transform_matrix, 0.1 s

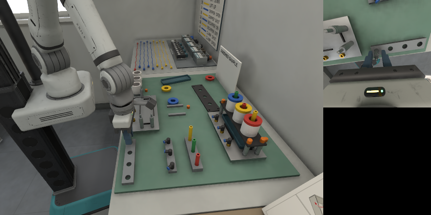R 282 -379 869, 0 0 -100, -33 -94 0, 26. Base. Camera 260 -814 1302, 25 76 -59, 94 -33 -3
matrix: 0.943 -0.332 -0.002 0.282 -0.332 -0.943 0.000 -0.379 -0.002 0.000 -1.000 0.869; gripper: 0.026
base: 0.000 0.000 0.000

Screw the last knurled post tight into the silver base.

matrix: 0.943 -0.333 -0.001 0.282 -0.333 -0.943 -0.001 -0.379 -0.001 0.001 -1.000 0.865
